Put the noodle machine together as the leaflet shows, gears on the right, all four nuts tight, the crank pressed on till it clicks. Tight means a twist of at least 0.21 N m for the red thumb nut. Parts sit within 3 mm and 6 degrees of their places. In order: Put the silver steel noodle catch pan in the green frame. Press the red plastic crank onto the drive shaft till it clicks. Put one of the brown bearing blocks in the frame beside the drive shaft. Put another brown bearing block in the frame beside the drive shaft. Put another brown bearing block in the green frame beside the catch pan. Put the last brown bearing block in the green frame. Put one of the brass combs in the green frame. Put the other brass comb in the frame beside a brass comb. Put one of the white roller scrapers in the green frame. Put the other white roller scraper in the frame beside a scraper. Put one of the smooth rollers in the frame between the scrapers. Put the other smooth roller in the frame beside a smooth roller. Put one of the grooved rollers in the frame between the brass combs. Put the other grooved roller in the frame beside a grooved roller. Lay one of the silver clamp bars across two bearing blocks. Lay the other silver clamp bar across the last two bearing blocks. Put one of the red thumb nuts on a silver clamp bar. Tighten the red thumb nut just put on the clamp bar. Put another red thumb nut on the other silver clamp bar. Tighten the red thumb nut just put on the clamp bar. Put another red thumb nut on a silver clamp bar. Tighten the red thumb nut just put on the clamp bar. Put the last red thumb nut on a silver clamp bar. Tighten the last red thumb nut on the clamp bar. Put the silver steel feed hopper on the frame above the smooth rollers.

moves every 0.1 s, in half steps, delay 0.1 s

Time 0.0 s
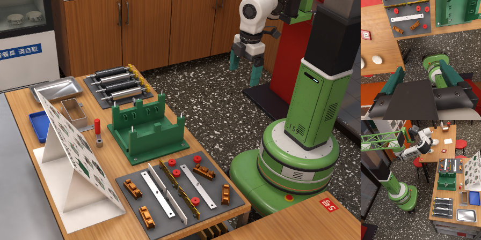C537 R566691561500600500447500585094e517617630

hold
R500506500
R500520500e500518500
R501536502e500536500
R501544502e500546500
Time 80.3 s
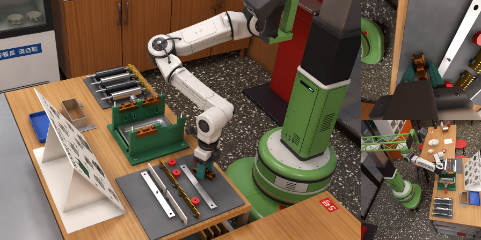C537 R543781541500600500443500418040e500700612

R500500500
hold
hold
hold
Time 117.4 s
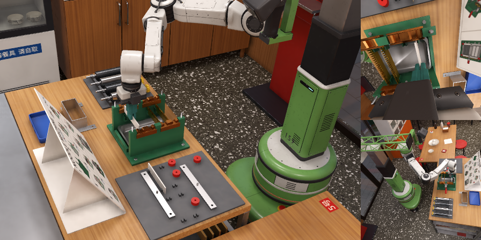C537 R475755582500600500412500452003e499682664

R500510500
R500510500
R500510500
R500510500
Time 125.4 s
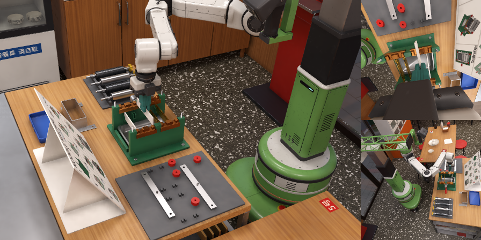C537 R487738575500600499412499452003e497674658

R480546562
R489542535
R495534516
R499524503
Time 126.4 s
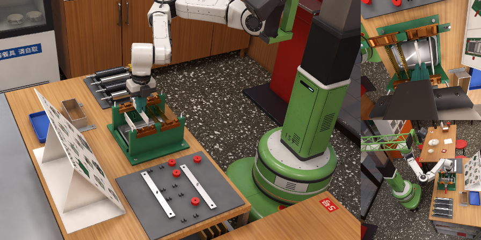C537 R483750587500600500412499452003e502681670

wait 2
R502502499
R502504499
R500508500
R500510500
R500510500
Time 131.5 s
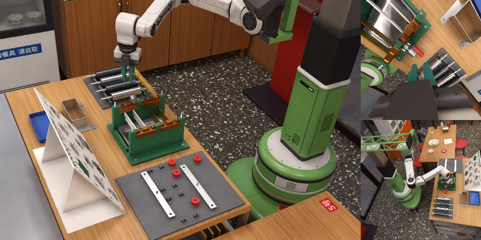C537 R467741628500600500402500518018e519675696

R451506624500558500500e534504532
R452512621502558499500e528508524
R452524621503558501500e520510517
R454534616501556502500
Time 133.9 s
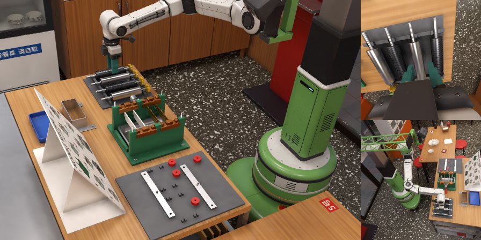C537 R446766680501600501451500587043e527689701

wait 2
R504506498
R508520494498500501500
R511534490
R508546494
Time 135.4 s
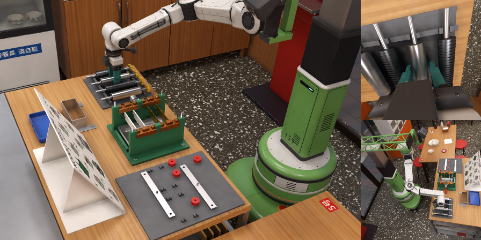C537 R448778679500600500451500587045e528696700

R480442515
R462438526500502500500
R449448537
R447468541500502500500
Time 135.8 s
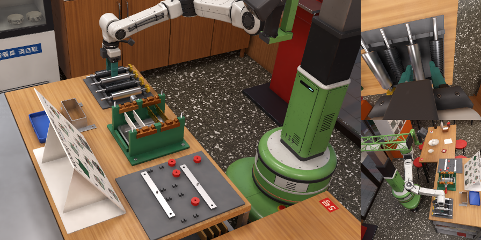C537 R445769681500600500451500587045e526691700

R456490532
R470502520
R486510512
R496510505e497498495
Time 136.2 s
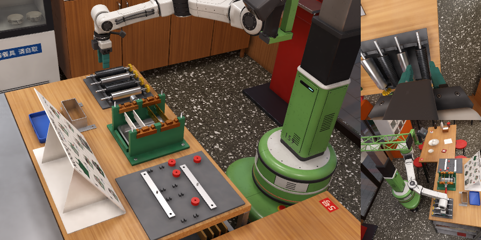C537 R434764688501600500452501588045e519689693

R500506500501500502500
hold
hold
hold
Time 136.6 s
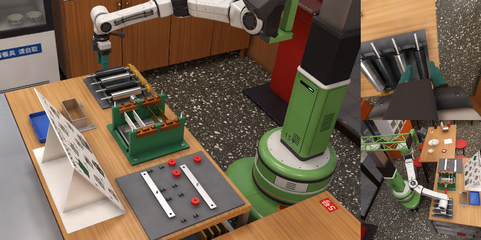C537 R434766689500600500452500588045e518689693

hold
R497494515
R491488531
R487482554
R483480567
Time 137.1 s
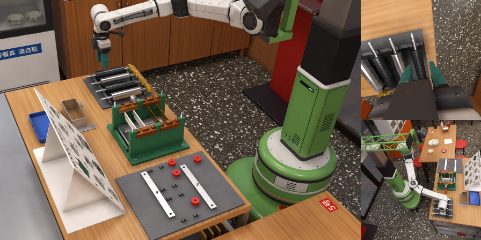C537 R433765692500600500452500588045e518688692

R482486570
R483496558
R491510534
R497520511
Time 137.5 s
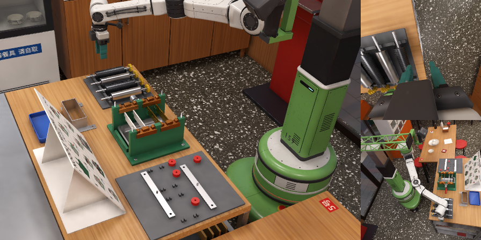C537 R430762706500600500452500588045e512688685

R500520500
R500512500
R500506500
hold
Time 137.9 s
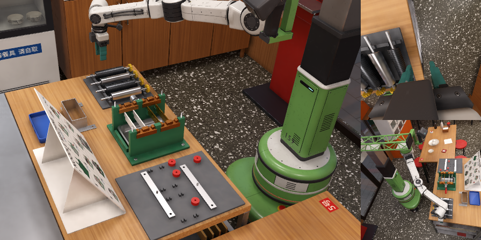C537 R429765707500600500452500588045e510690682

hold
R500498500
hold
R502488499
R502472499
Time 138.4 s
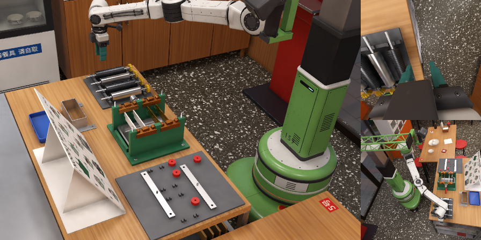C537 R429766707500600500452500588045e510690681

R505448493e520468539
R512424480e534452557
R525412460e541446567
R539418440
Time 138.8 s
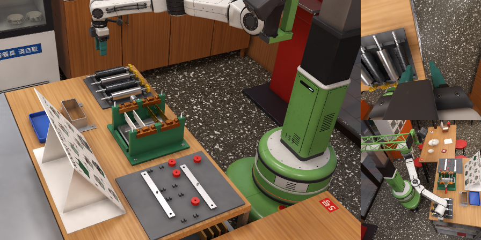C537 R430756705499600500452499588045e514684689

R549436421
R558454407e546474546
R563474396e535480534
R567488389e532490527
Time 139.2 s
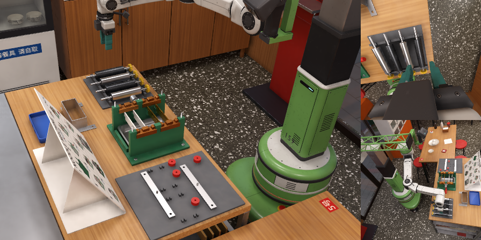C537 R440742689499600501452499588045e525676702

R567504389e523502518
R565520390e511512508
R562538397e503520501
R555562411
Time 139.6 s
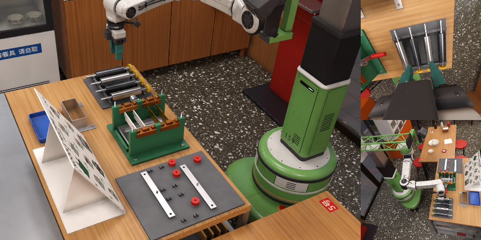C537 R452741670499600501452499588045e530675706

R541572432
R524576459
R512568480
R504552494
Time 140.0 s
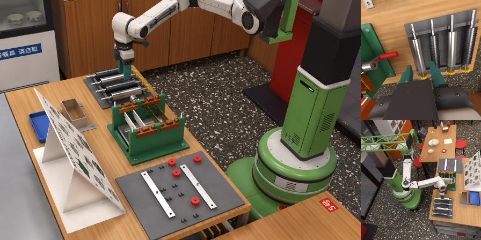C537 R462756652500600500452499588045e529684704

R501534497
R500520500
R500510500
R500504500
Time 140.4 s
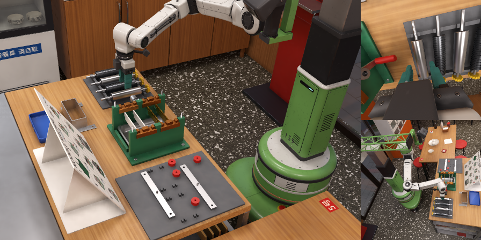C537 R463765651500600500452500588045e529690703

hold
hold
R501516502499500498500e499502498
R503532501e497510495
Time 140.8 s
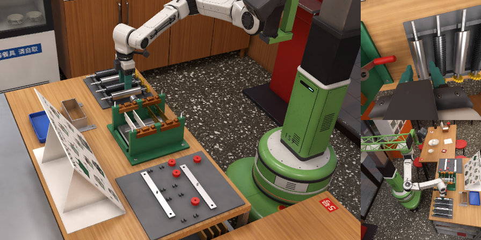C537 R463766651500600500452500588045e529690703

R502546499
R502548499
R500542500
R500528500
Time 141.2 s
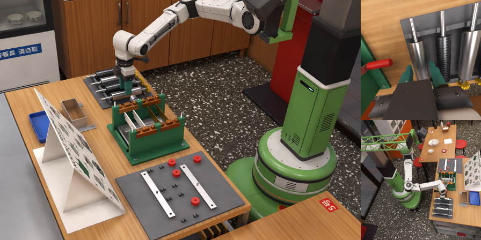C537 R463774651501600500452501588045e529694702

R502516499
hold
hold
hold
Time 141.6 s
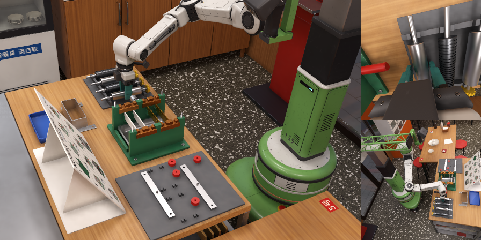C537 R463778651501600500452501588045e529697701

R500498500500500500460
R500498500500500500460
R500498500500500500460
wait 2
R500500500500500500463
hold
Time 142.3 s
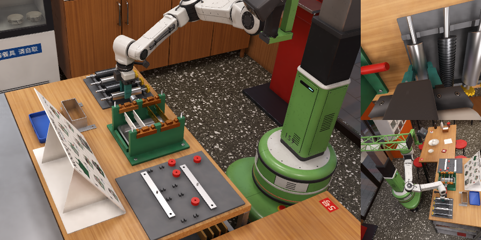C537 R463778651501600500452500588035e529696701

hold
R500492500
R500474500
R500446500
R502418499500498500500e498450514
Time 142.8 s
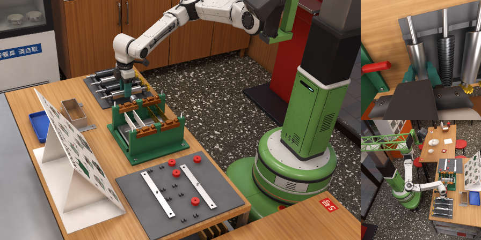C537 R463776651501600500452501588034e529696701

R501398488500492500500e496436513
R505386475500484500500e490430507
R508390451500470500500
R513402428500454500500
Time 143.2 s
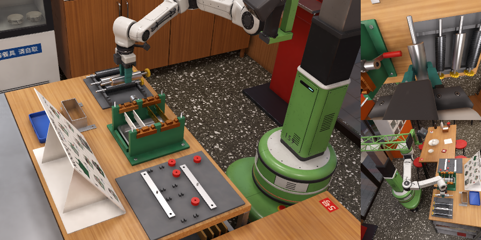C537 R464754648500600500445500584034e528684704

R517424406500440500500
R521446392500430500500e449466454
R521466384500424500500e444476443
R522482381500422500500e441486434
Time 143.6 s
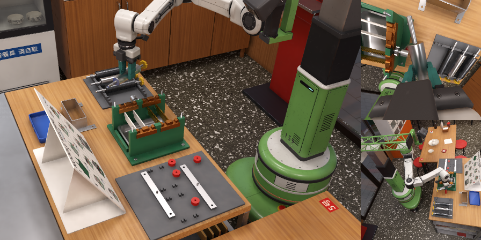C537 R467740628500600500414500551034e521675698

R523494378500420500500e443498428
R523502378500420500500e443500419
R523510383500424500500e447508415
R520518391500428500500e454512418
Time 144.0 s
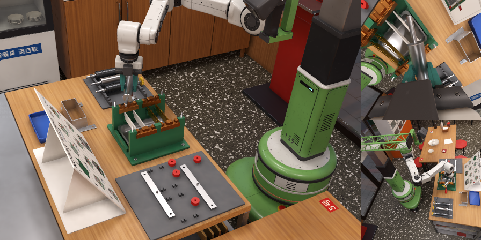C537 R472740602500600500400500495034e508673682

R517526406498438501500e463516424
R514536427498454501500e475520443
R508534453498470501500
R505534479500486500500
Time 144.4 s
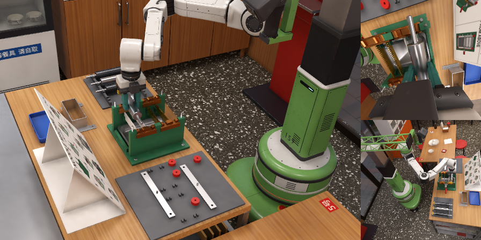C537 R474745585500600500409500458034e500677667

R501522493
R502514499500500500500
R500508500
hold
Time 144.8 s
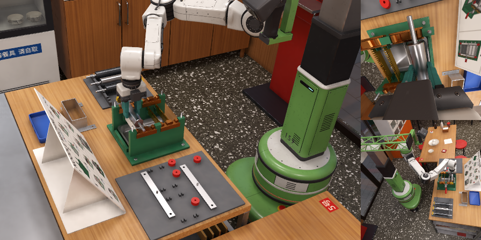C537 R475751582500600500412500452034e499680664

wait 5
R502498499
R502502499501498502500
R502506499
R502508499500500500500
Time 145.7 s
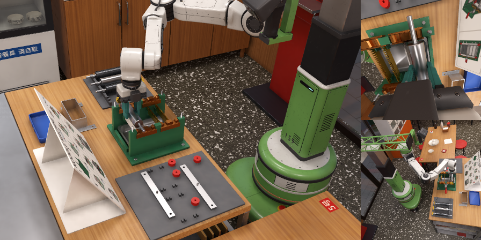C537 R475752582500600500412500452034e499681664

R501508502
R501508502
R500508500
R500508500
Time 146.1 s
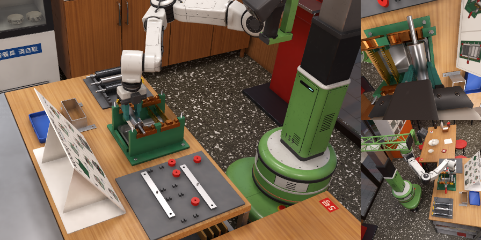C537 R475754582500600500412500452034e499682664

R500508500
R500506500
hold
hold
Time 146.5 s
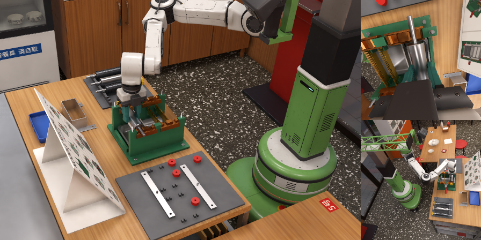C537 R475756582500600500412500452034e499684664

R500498500
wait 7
R500500500500500500515
R500500500500500500506
hold
hold
R500496500
R500484500
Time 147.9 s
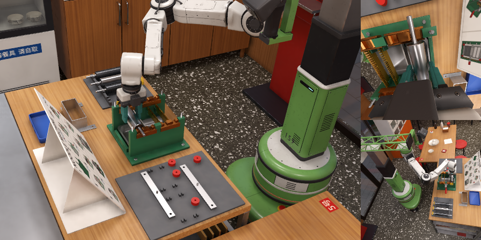C537 R475756582500600500412500452043e499684664

R503468501500502500500
R503452501500508500500
R500444500500520500500
R500446500500544500500e498474501
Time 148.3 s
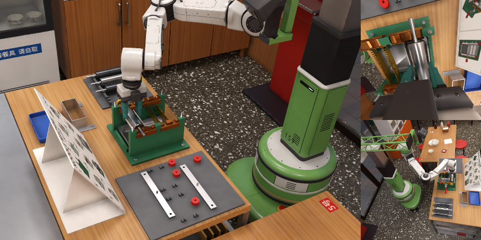C537 R475750582500600500411500454040e499681664

R500456500500566500500e500478504
R500464500500578500500e500480504
R500468500499576498500
R500476500499560498500
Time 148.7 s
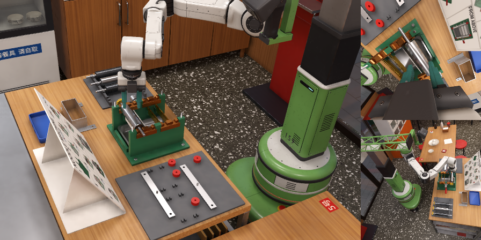C537 R475741582499600500400499495040e499676665

R500482500500542500500
R500492500500522500500
R500498500500508500500
hold
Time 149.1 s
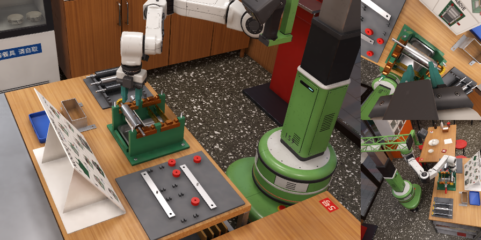C537 R475737582500600500404500528040e499675665

hold
hold
B498498500
B494493500
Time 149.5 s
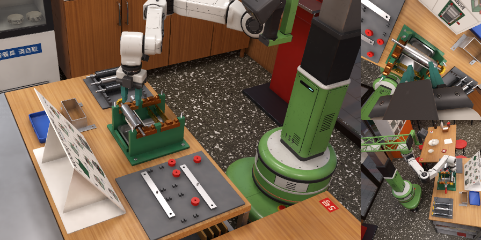C537 R475737582500600500404500528040e499675665

B488486500
R501498502 B482479499
B477473499
B473468500
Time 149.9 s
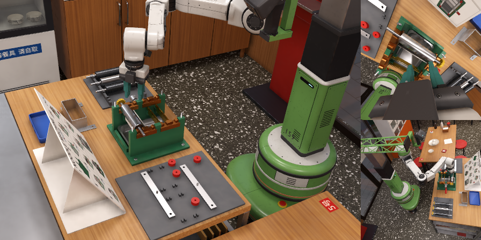C537 R477737592500600500404500528040e501675673

B471465499
B469463499
B468463499
B469464499
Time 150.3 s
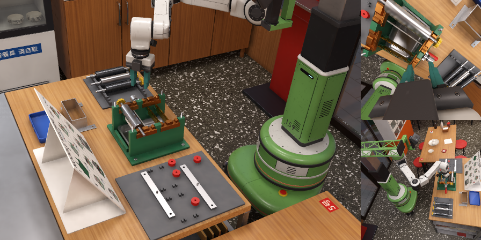C537 R481737610500600500404500529040e505675693

B472466499
B475471499
B480476500
B485482500
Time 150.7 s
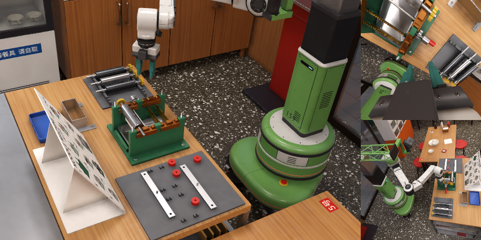C537 R485737631500600500404500529040e510675712

B491490499
hold
hold
hold
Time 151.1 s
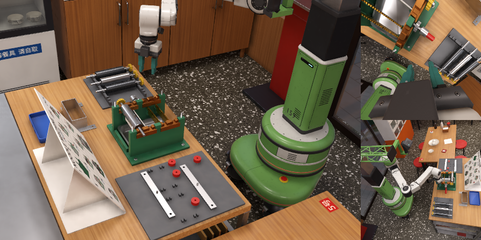C537 R486737635500600500404500529040e511675718

hold
hold
R488500515500508500505
R472502532500516500500
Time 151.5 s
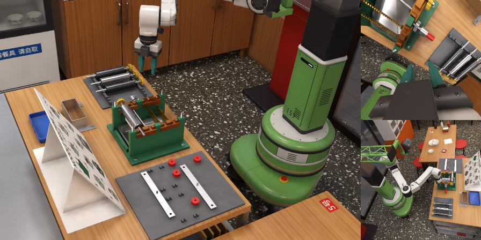C537 R486737636500600500404500529040e511675718

R450506555500528500500
R434508572500538500500e516506537
R421514588500546500500e518504540
R416520595500550500500e518508536
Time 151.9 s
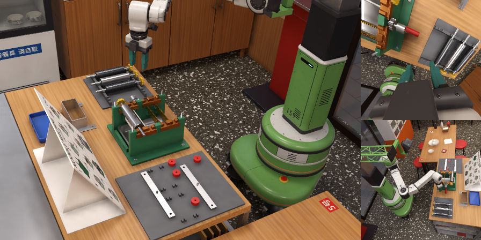C537 R475739648500600500414500550045e514676724

R414528596500550500500e516518528
R417536592500548500500e511518517
R425558586500544500500e506530508
R434568577501540502500
